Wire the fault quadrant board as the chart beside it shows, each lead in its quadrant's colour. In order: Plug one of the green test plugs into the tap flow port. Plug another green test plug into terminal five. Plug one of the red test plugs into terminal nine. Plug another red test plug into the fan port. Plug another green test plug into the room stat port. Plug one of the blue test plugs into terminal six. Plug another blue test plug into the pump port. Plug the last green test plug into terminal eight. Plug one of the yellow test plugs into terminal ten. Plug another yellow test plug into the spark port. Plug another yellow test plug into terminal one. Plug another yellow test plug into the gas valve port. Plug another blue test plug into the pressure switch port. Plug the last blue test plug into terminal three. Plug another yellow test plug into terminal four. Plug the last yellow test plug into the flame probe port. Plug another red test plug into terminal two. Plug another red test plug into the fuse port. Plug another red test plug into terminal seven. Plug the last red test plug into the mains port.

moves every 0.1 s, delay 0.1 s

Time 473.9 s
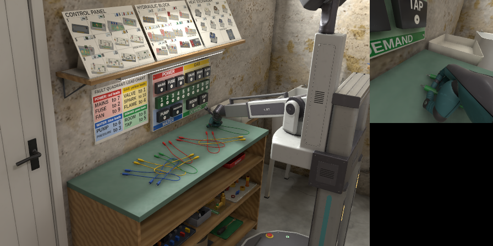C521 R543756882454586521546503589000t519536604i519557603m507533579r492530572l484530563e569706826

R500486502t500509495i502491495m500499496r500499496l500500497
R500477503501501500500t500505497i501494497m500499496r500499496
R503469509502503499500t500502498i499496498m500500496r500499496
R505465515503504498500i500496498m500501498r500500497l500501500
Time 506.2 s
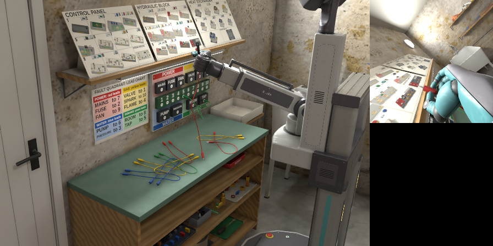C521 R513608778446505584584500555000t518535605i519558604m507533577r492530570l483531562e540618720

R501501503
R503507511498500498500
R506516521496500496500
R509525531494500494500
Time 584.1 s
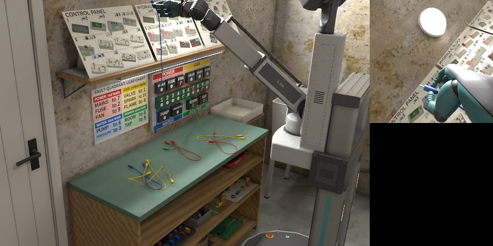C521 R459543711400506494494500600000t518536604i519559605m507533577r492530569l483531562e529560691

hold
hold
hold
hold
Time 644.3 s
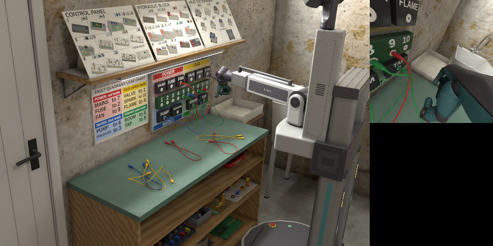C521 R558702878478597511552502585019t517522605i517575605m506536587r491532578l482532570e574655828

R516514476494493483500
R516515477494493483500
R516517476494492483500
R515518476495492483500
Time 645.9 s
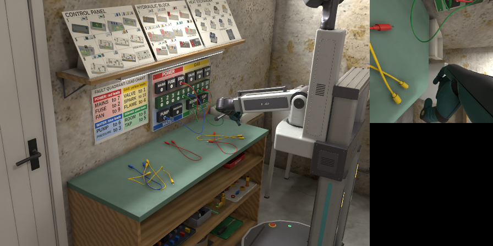C521 R589731836570571497506498600020t516521605i517576605m506536587r491532578l482532570e575686796

R508510488497497491500
R504506494498498496500
hold
hold
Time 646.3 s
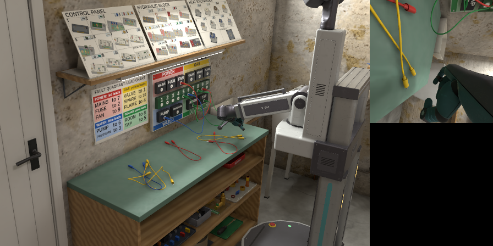C521 R593736830580560499500502600020t516521605i517576605m506536587r491532578l482532570e576693791

hold
hold
R499513501500502500500t500501499i500498500
R498527501500504499500t501505499i501495500
R497533502500505499500
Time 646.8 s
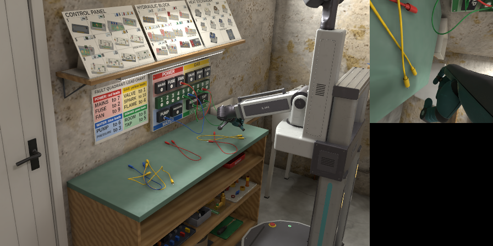C521 R593738830579561498501502600019t516521605i517575605m506536587r491532578l482532570e575694791

R497532502500504500500t501504500i501495500
R498527501t500503500i500495500
R499520500t500502500i500495500
R499513500t500502500i500495500
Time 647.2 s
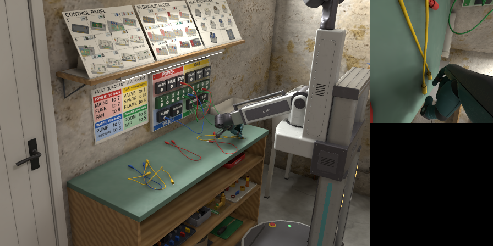C521 R592751830580560493507502600011t517526604i518569605m506536587r491532578l482532570e572706794

R499508501t500502500i500495499
R499506501t500503500i501495499
R500506501t500503500i501495499
Rt500503500
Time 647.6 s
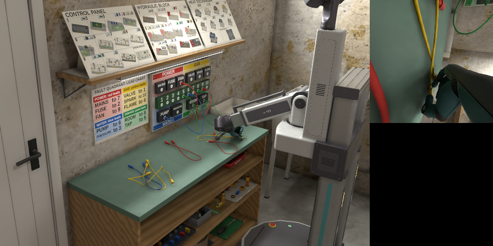C521 R592753830579561494507501600005t517529604i518563604m506536587r491532578l482532570e572708794

Rt500503500i500496500
R499504501t500503500i500496500
R500503501t500504500
Rt501504500i501496500
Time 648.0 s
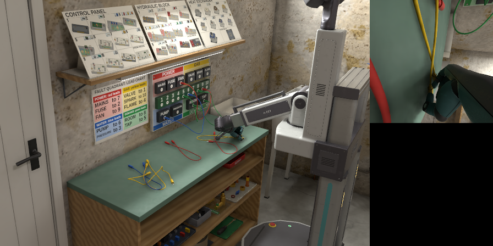C521 R592754830579561495507500600000t517533604i519559604m506536587r491532578l482532570e572708793

Rt501502498i501497499m500500499
Rt502509494i502491494m500499497r501499496l501500498
Rt502516489i503485489m500498496l502499496
Rt502517489i504484489m500498496r500499496
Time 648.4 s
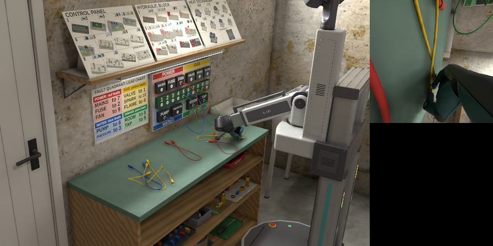C521 R592754830579561494507501600000t518535604i519557603m506536586r491531578l482532570e572708793

Rt502519488m500498496r500499496l502500496
Rt502518488m500498496r500499496l501500496
R500500501t502515490i503486491m500499496r500499496l501499496
R500495501t502513492i503488493m500499496r500499496l501499496
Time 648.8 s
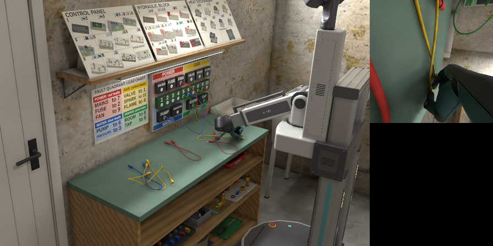C521 R592754830579561494507501600000t517536604i519557603m507533581r492530573l483531564e572708794

R499486501t501512492i502489493m500499496r500499496l501500496
R497476500500500498500t501509494i502491496m500499496r500499496
R492468501502499495500t500505496i501495498m500499496r500499496l500500498
R486464502503497491500m500499496r500500496l500500498
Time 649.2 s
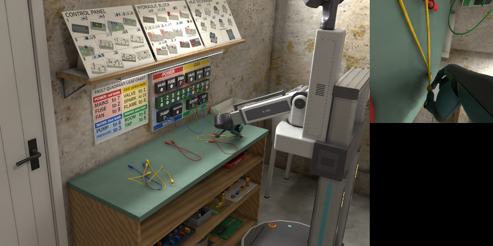C521 R592748830580560494506502600000t518536605i521557603m507532576r492529569l484531559e571704793

R480461502504495488500i499494497m500500497r500500496
R477459501504495486500t501506495i501493496m500500497
R476458500505494485500t501507494i501492495m500501498r500500497
R477458500505493485500t501508494m500501498
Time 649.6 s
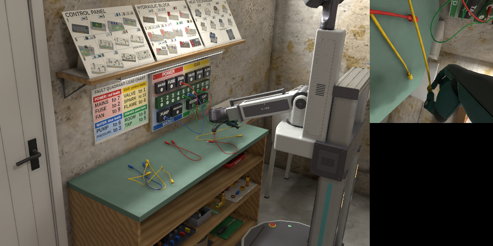C521 R585731830588547501500496600000t517536605i519557604m507532572r492529565l483531557e563696791

R478457499504493485500
R480456498503493486500i502492495
R482456497503493487500
R483456497502492487500
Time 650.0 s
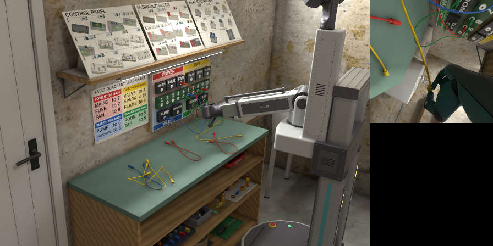C521 R576712830595528513489491599000t518536605i519557603m507532570r492529564l483531556e554689786

R484455497502492487500
R485454497502492488500
R486454497501492489500
R487453497501491490500
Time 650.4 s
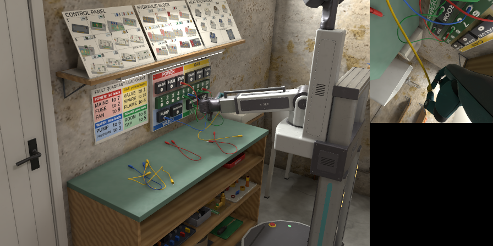C521 R569692829596512525476492597000t518536605i520557603m507532570r492529564l483531556e551680781

R488453497501490490500
R490453497501490491500
R491453497501491492500
R491453497500491492500
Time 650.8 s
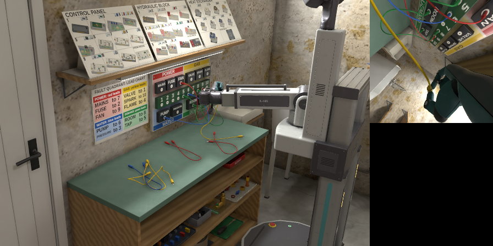C521 R564672827593499538462495592000t518536605i520557603m507532570r492529564l483531556e552667775

R491453497500490492500
R492452497500489493500
R492451496500489495500
R493451496500489496500
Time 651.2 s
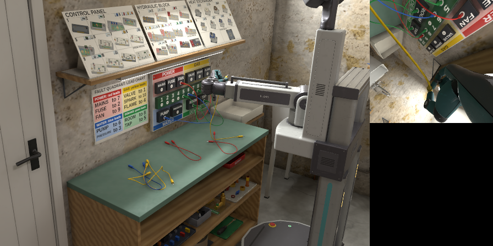C521 R560651826586491550449500586000t518536605i520557603m507532570r492529564l483531556e555653770

R493452496500489496500
R492452496500488496500
R492452495500488497500
R492451494500488498500
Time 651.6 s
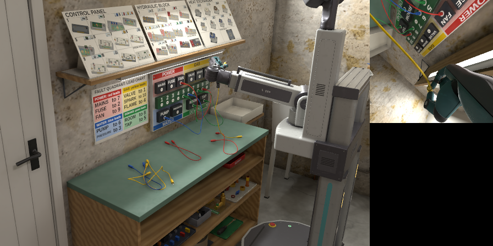C521 R556631824576487564436503577000t518536605i520557603m507532570r492529564l483531556e559637765

R491452493500488500500
R489452492500487501500
R488453491500487501500
R487454489500486502500
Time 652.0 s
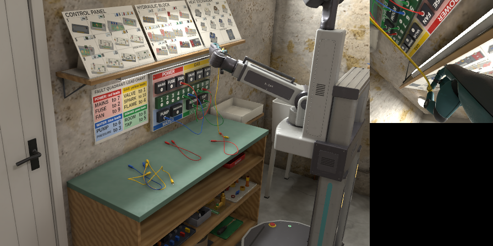C521 R552610821564488576424504564000t518536605i520557603m507532570r492529564l483531556e564621761

R484460485500487503500t501509494i500492496
R482467482500489503500
R479482478500492502500
R477497474501496501500
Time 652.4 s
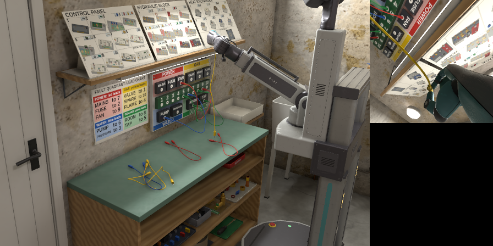C521 R545593814549491587413501549000t518536605i519557603m507532570r492529564l483531556e566606755

R475509470
R475514468
R475515468
R475516469
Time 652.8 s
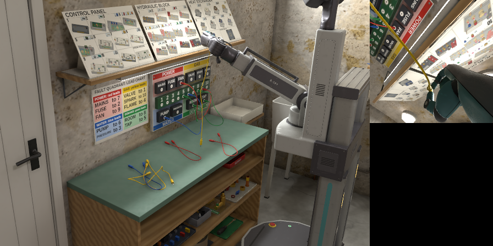C521 R535595801546491588411500546000t518536605i519557603m507532570r492529564l483531556e558607744

R475516469
R475515468
R475515469
R476514470
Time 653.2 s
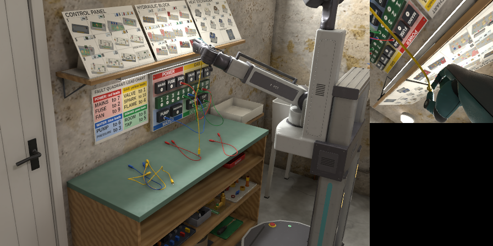C521 R524601787546491588411500546000t518536605i519557603m507532570r492529564l483531556e548612732

R480512475
R484510482t501508494i501494497
R491505491
R497502498t501505495i501496498
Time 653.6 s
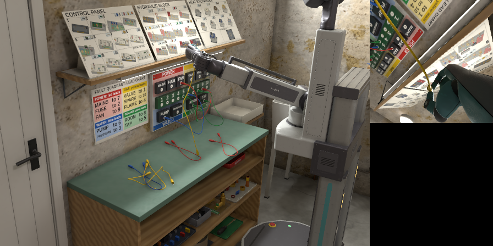C521 R515607775546491588411500546000t518536605i519557604m507532570r492529564l483531556e540616723

Rt501504496i501497499
Rm500500501l500500502
Rm500500502r499501499
Ri500496498
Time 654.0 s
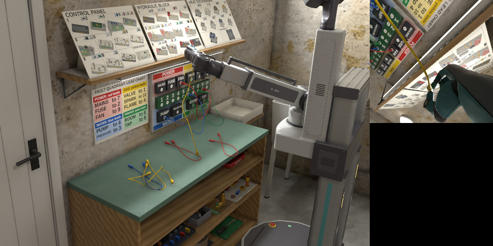C521 R515607774546491588411500546000t518536604i519558604m507532570r492529564l483531557e539616722

hold
R500500503
hold
hold
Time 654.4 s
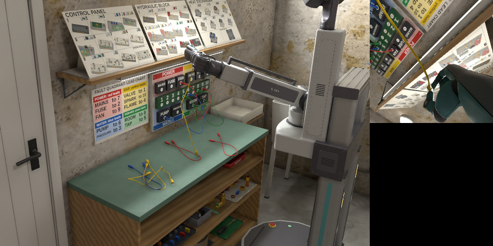C521 R515607774546491588411500546000t518536604i519558604m507532572r492529565l483531557e539616722

hold
hold
R504510510496498497500
R509520519492497494500
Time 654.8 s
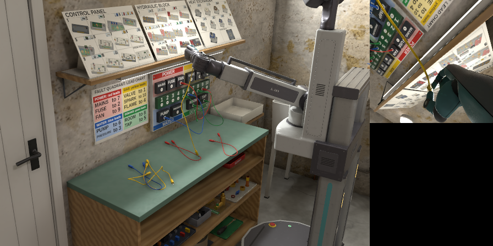C521 R515607774546491588411500546000t518536604i519558604m507532572r492529565l483531557e539616722

R514530529489496491500t500504497i501495497m500500501r500500499l501500502
R515535535486495490500i501494497m500501500l501500501
R515538540484494490500t500505496i502493496m500500499r500500498
R514536542483494492500t500506495l501500500
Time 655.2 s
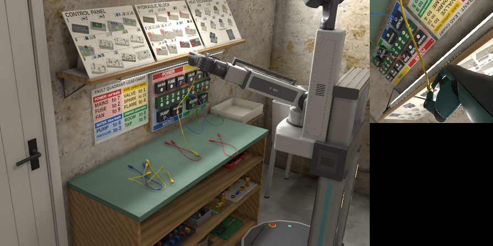C521 R520619785541499591410517540000t518536604i519558604m507532572r492529565l483531558e547619731

R513534543483494493500t500507495i501492496m500500499
R512533544482493495500t500508494i501491495m500500499
R511532545482492497500
R512531546483492498500
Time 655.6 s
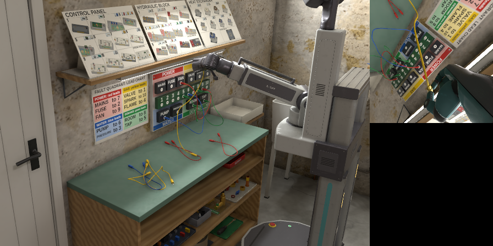C521 R525635803533517593410535526000t518536604i519557604m507533571r492529565l483530557e556622749

R512530547483492500500
R512528548483492501500
R513527549484491502500
R514527551485490504500
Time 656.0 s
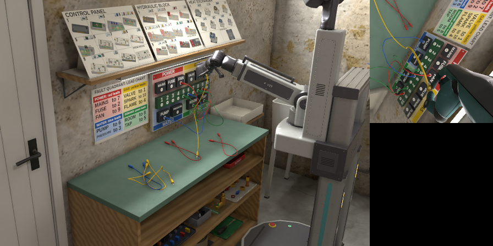C521 R530649822523539589409540506000t518536604i521557604m507533570r492529565l483530557e565624770

R514527550486490505500
R514527551486489506500
R515526551487488507500
R515525551488488507500
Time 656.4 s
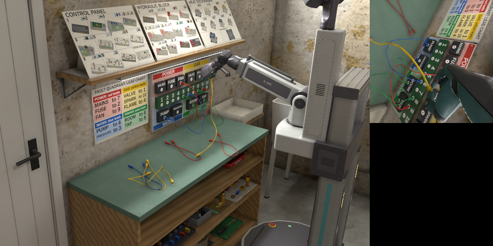C521 R535661842508558581407534485000t518537604i521557604m507533570r492529565l483530557e576628795

R516525552489488508500
R516526551490487509500
R516526551490486510500
R516526551491485510500
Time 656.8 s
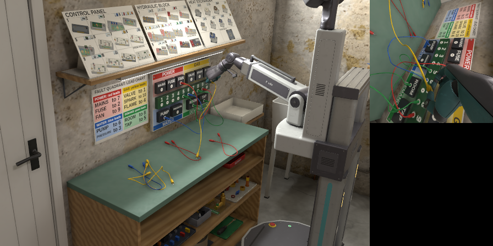C521 R542672863487569571409519464000t518537604i521557604m507533570r492529565l483530557e588635822

R515525550493485511500
R514525550494485511500t501507495i500493496l501501500
R513525550495485511500t501506495
R512525549495485511500t501507495
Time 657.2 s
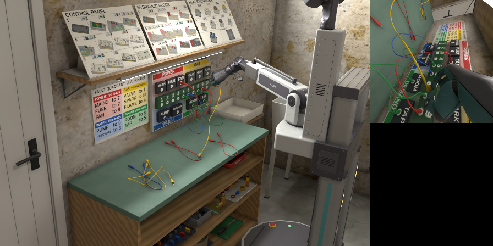C521 R548683884461573557418500443000t518537604i520557604m507533570r492529564l483531557e600647851

R510525548496485511500t500504498m500500499
R507524548497485511500t500504499i501496498
R500520543499488510500t500505499
R496512528499493506500t500507498i501494497
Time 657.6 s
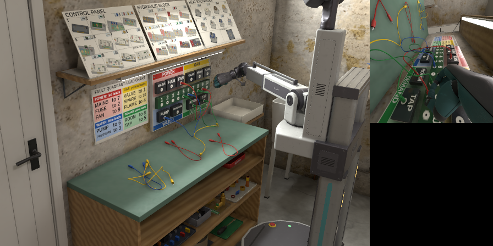C521 R551694904439567542433484427000t518541602i520552601m507533570r492529564l483531556e607661882

R496505510t501507497i501493496
hold
Rt501506497i501494496r500499498l500500499
R499500500500500500500t500501500i500500499m500499499r500499497
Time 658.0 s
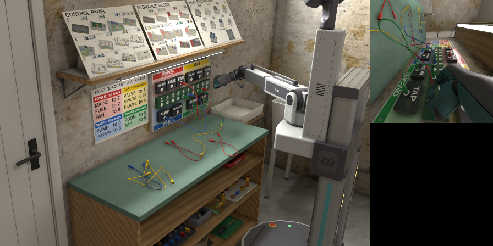C521 R550697911432564537439480423000t518542603i520551602m507532569r492529564l483531556e607666892

R499500501t500499500m500500502r500500499l501500502
Rm500501505r500501503l501500505
Rm500501507r499501505l501500506
Rm500501506r499501504l501500506
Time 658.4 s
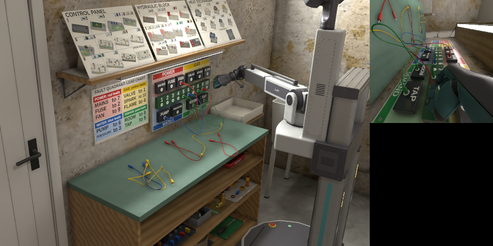C521 R550697911432564537439480423000t518540603i520553602m507532571r492529564l483531557e607666892

Rt500501500
Rm500501502r500500501l500500503
Rt500502500
Rm500500501
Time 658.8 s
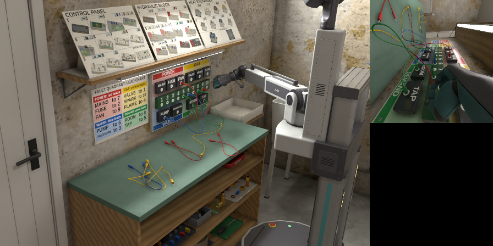C521 R550697911432564537439480423000t518540603i520553601m507533577r492530570l483531562e607666892

hold
hold
Rt500502499i500498499
hold
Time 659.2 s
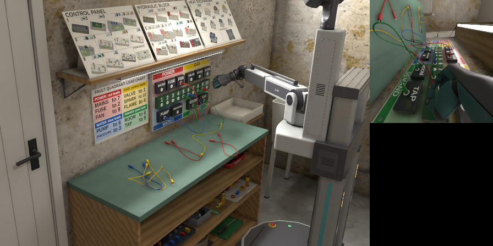C521 R550697911432564537439480423000t517541603i520553602m507533578r492530570l482531563e607666892

hold
hold
hold
hold
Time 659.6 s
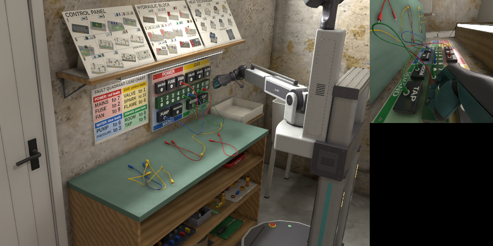C521 R550697911432564537439480423000t517541603i520553602m507533578r492530570l482531563e607666892

hold
hold
hold
R503500497
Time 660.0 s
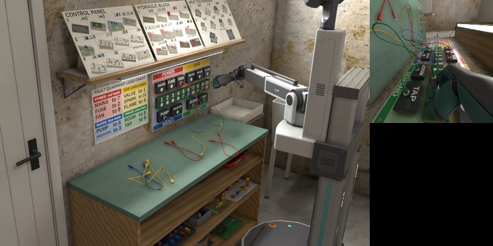C521 R550697911432564537439480423000t517541603i520553602m507533578r492530570l482531563e607666892

R508500493
R514500489
R518500487
R516500487
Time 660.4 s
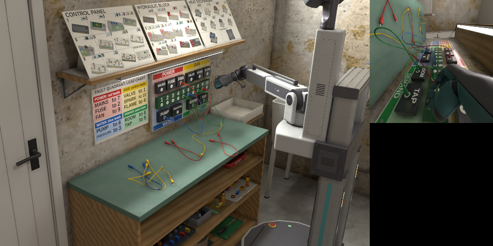C521 R554697909432564537439480423000t517541603i520553602m507533578r492530570l482531563e610666889

R512500490
R506500495
hold
hold
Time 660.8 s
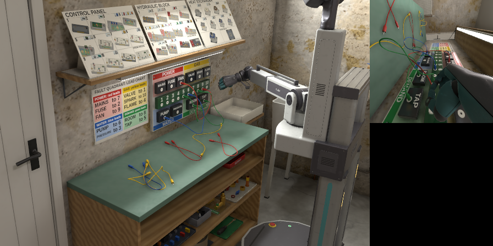C521 R559697904432564537439480423000t517541603i520553602m507533578r492530570l482531563e615666885

hold
hold
R499501499
R499501498
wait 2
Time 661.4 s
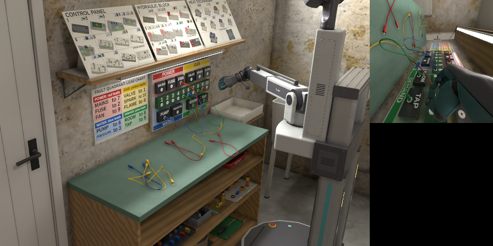C521 R559697904432564537439480423000t517541603i520553602m507533578r492530570l482531563e615666885

hold
B498503500
B491511500
B484521500
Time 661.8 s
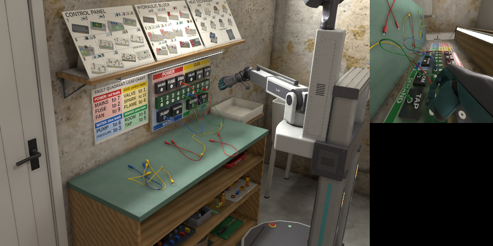C521 R559697903432564537439480423000t517541603i520553602m507533578r492530570l482531563e615666884

B480526500
B483522500
B491512500
hold
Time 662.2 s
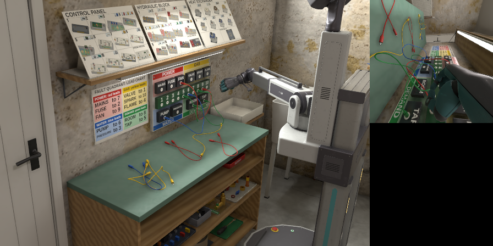C521 R560696890432564537439480423000t517541603i520553602m507533578r492530570l482531563e616666872

hold
hold
hold
hold
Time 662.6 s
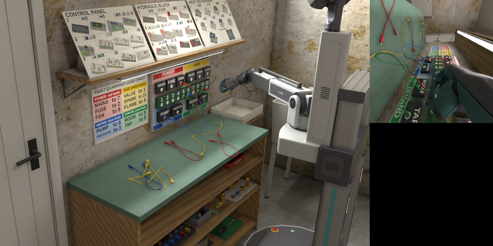C521 R560697891432564537439480423000t517541603i520553602m507533578r492530570l482531563e616666872

hold
hold
R496504490496502498500t500501500i500499500m500500501l501500502
R492509478492505496500t500494503i499507502m500501503r500501503
R489514466489508495500t499485502i497517503r499501506l500500505
